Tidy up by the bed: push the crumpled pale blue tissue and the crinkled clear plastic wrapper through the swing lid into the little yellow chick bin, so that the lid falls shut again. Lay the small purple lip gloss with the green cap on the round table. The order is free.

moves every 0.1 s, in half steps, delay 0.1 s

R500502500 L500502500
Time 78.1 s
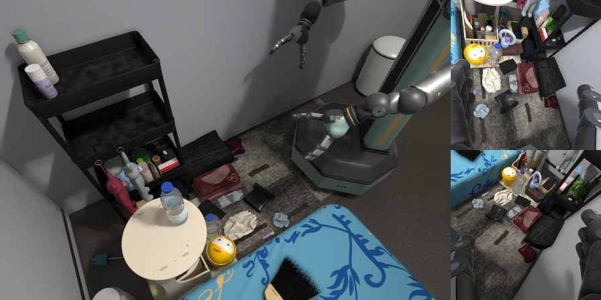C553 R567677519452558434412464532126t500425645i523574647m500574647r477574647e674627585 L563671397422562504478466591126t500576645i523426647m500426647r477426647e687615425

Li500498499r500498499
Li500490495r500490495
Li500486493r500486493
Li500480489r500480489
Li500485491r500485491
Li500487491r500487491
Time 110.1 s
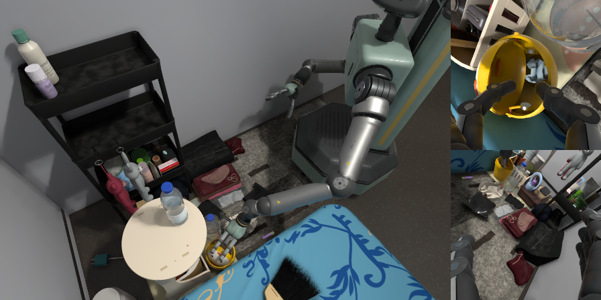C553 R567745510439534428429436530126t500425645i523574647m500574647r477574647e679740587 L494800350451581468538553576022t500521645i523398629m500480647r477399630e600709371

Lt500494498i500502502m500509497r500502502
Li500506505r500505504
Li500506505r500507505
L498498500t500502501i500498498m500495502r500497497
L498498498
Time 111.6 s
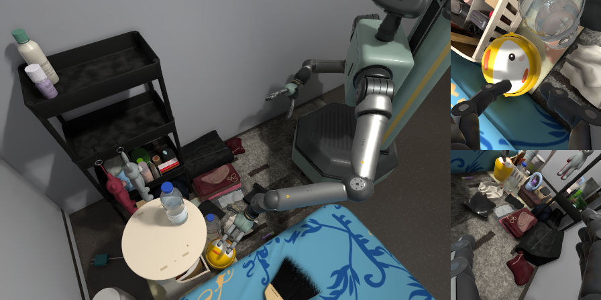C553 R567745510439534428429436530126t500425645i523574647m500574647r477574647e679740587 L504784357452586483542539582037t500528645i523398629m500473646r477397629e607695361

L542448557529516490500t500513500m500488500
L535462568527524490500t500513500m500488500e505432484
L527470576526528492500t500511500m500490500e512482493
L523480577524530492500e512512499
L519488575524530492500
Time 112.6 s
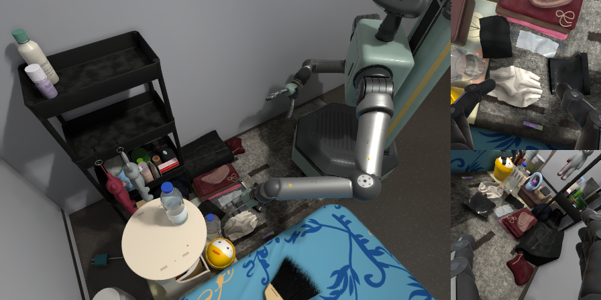C553 R567745510439534428429436530126t500425645i523574647m500574647r477574647e679740587 L516776394471589535578501563075t500547645i523398629m500455647r477397629e607687357

L477578566490520497500
L472584560490520497500
L472584554492518497500
L473576550492516497500
L481558537492512499500
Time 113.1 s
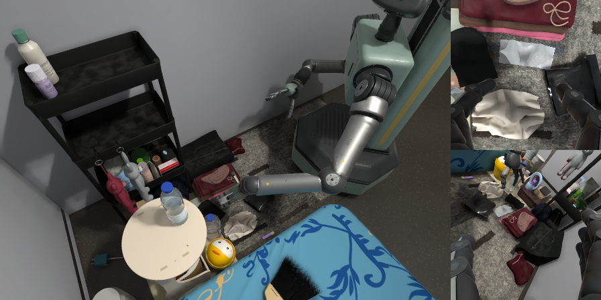C553 R567745510439534428429436530126t500425645i523574647m500574647r477574647e679740587 L509798411481593532588502547075t500547645i523398629m500455647r477397629e592707374

L488536523494508500500
L495518510
hold
hold
L496526506
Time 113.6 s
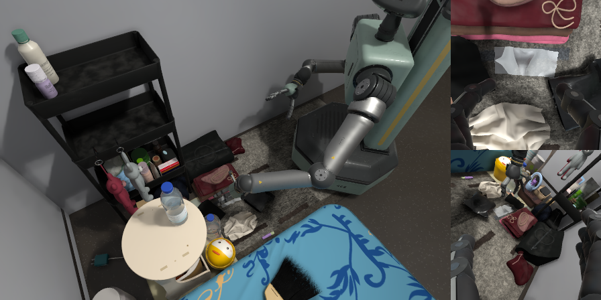C553 R567745510439534428429436530126t500425645i523574647m500574647r477574647e679740587 L506805415483594530591503542075t500547645i523398629m500455647r477397629e586712382

L491554515
L487572521
L485576521500500500500
L487564519
L491550517
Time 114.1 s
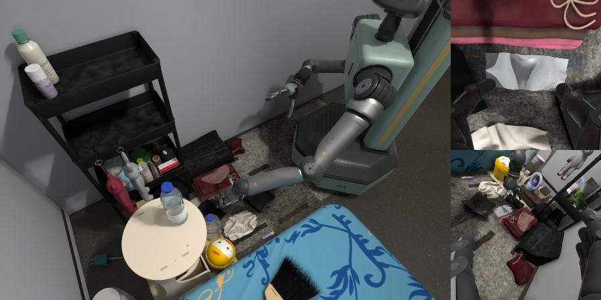C553 R567745510439534428429436530126t500425645i523574647m500574647r477574647e679740587 L503821419484594531591502542075t500547645i523398629m500454647r477397629e580717394

L493540511
L495534510
L496520504
hold
hold
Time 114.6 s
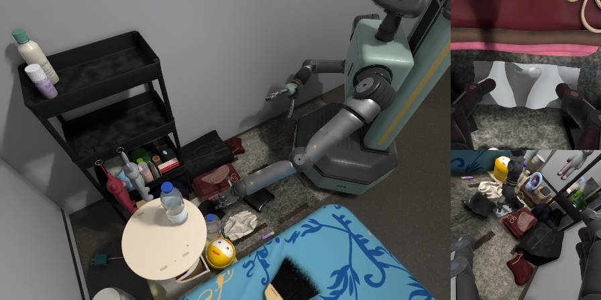C553 R567745510439534428429436530126t500425645i523574647m500574647r477574647e679740587 L502829422483594530591502542075t500547645i523398629m500454647r477397629e574719406

hold
hold
L500504500
L500508500
L498508502
L498508500
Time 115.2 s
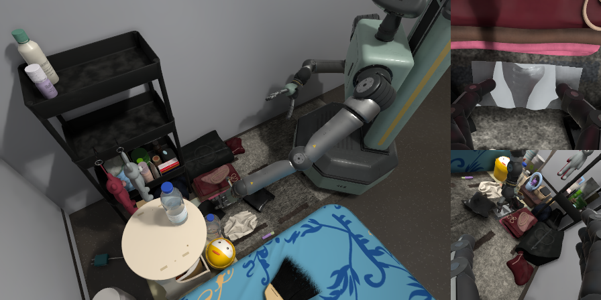C553 R567745510439534428429436530126t500425645i523574647m500574647r477574647e679740587 L502830422483594530591502542075t500547645i523398629m500454647r477397629e573719407

L498508500
L500510500
hold
L500510500t500498500m500501500
Lt500495500m500505500
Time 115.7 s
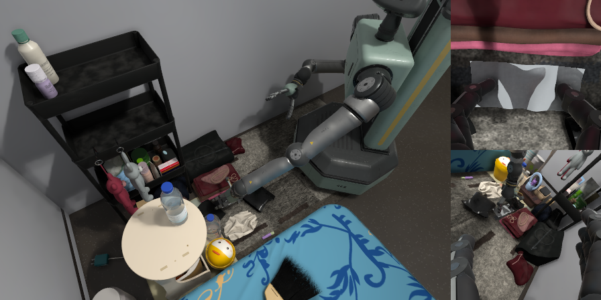C553 R567745510439534428429436530126t500425645i523574647m500574647r477574647e679740587 L502831422484594531591502542075t500548645i523398629m500455647r477397629e571718411

L500512500t500494500
Lm500505500
Lm500505500
L500510500m500505500
Lm500505500
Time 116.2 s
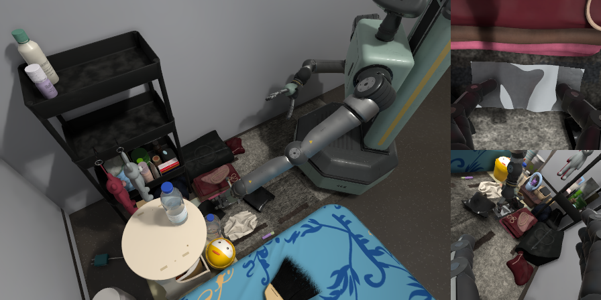C553 R567745510439534428429436530126t500425645i523574647m500574647r477574647e679740587 L502831422484594531591502542073t500547644i523398629m500457646r477397629e570717412

Lm500505500
Lm500505500
Lt500499500m500505500
Lm500505500
Lm500505500
hold
L502512500t500498501m500505501
hold
Lm500505500
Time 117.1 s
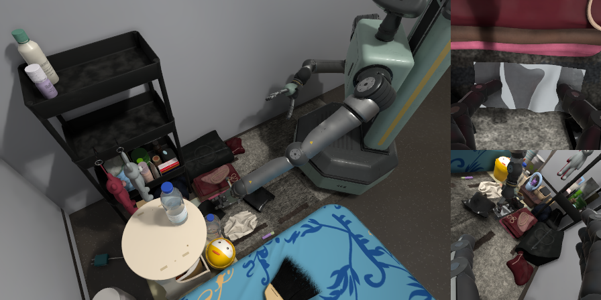C553 R567745510439534428429436530126t500425645i523574647m500574647r477574647e679740587 L502831422484594531591502542068t500548644i523398629m500463646r477397629e570718411

L502512500t500499500m500505500
Lm500505500
L502510500m500505500
hold
Lm500505500
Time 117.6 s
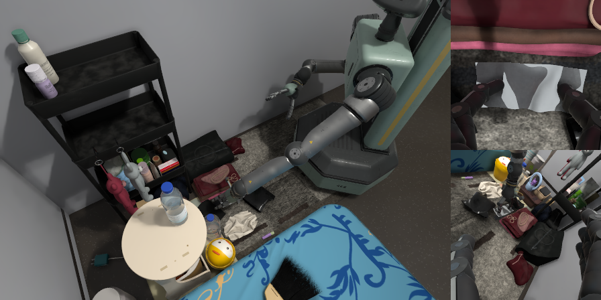C553 R567745510439534428429436530126t500425645i523574647m500574647r477574647e679740587 L501831422483594530591502542066t500549644i523398629m500465647r477397629e570717412

L504512502m500505500
Lm500505500
L504510502
Lm500505500
Lm500505500
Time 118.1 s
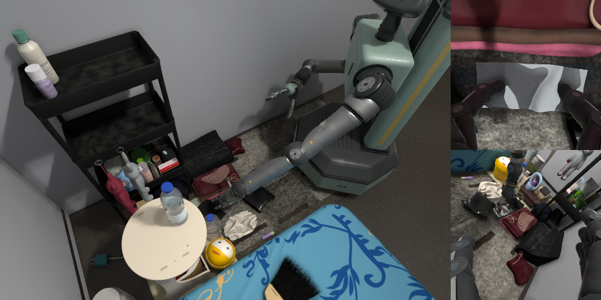C553 R567745510439534428429436530126t500425645i523574647m500574647r477574647e679740587 L501831422483594530591502542065t500550644i523398629m500467647r477397629e570718411

Lm500505500
L504512502m500505500
Lm500505500
Lm500505500
L506510502
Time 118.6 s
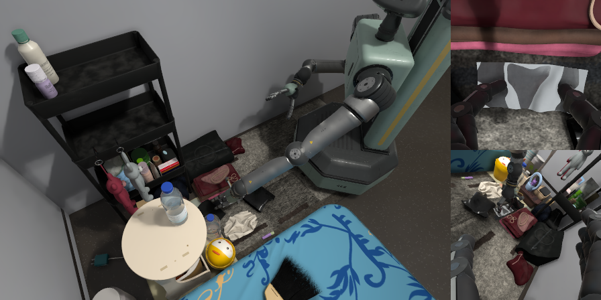C553 R567745510439534428429436530126t500425645i523574647m500574647r477574647e679740587 L501831422483594530591503542064t500550644i523398629m500468647r477397629e570718412

hold
Lm500505500
Lm500505500
L504512500
Lm500506500
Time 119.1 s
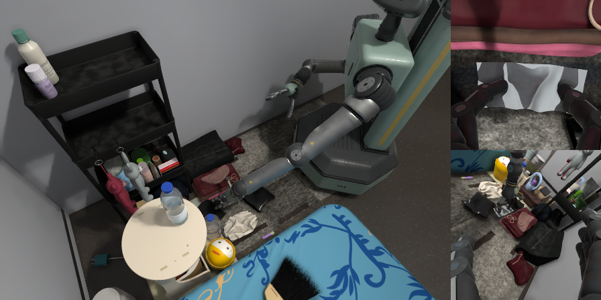C553 R567745510439534428429436530126t500425645i523574647m500574647r477574647e679740587 L501831422483594530591503542062t500549644i523398629m500470647r477397629e571718410

L504510502
hold
Lm500506500
hold
hold
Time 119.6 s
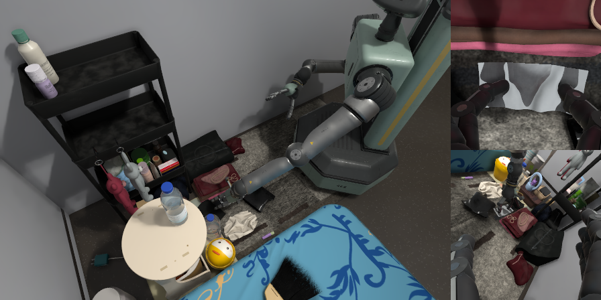C553 R567745510439534428429436530126t500425645i523574647m500574647r477574647e679740587 L501831422483594530591503542060t500550644i523398629m500472647r477397629e571718411

Lm500506500
L506512502
hold
L508510501m500506500
hold
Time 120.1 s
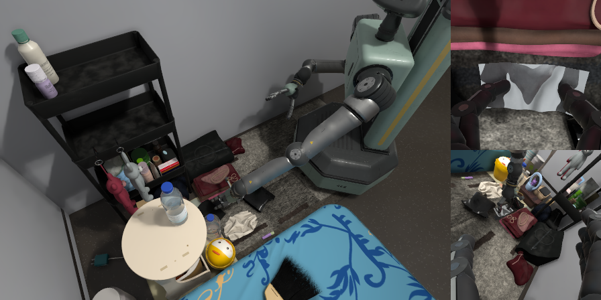C553 R567745510439534428429436530126t500425645i523574647m500574647r477574647e679740587 L501831422483594530590503543059t500550644i523398629m500473647r477397629e570718411

Lm500507500
Lm500507499
hold
Lm500507499
Lm500506500
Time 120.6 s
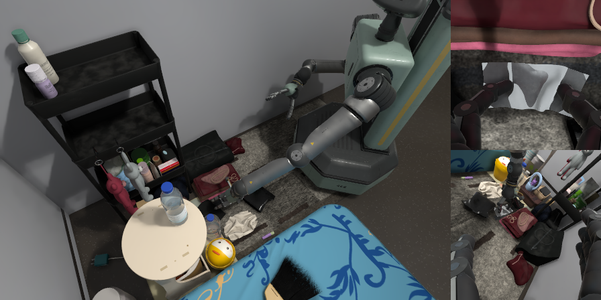C553 R567745510439534428429436530126t500425645i523574647m500574647r477574647e679740587 L501831422483594530590503542053t500548644i523398629m500477647r477397629e571718410

Lm500505500
Lm500505500
Lm500505500
Lm500506500
hold
L504508500m500506500
Lm500506500
L506506502m500506500
Lm500506499
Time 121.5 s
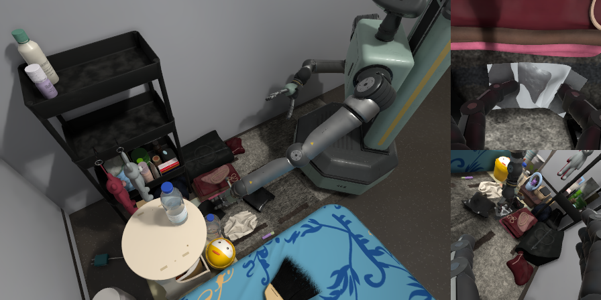C553 R567745510439534428429436530126t500425645i523574647m500574647r477574647e679740587 L501831422483594530590503542047t500548644i523398629m500484647r477397629e571718410

Lm500506499
L504506500m500506500
Lm500505500
Lm500505500
Lm500506500
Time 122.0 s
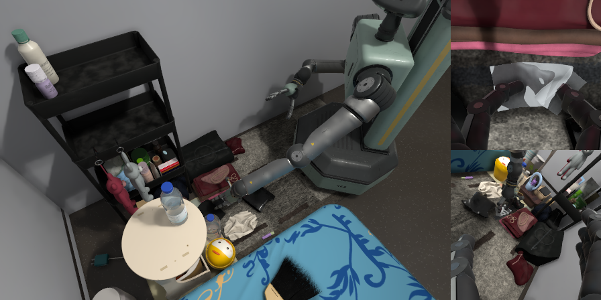C553 R567745510439534428429436530126t500425645i523574647m500574647r477574647e679740587 L501831422483594530591503542039t500547644i523398629m500490647r477397629e571718409

hold
Lm500506500
Lm500506500
Lt500492500i500501501m500510495r500501501
Lt500481499i500503503m500521487r500504504
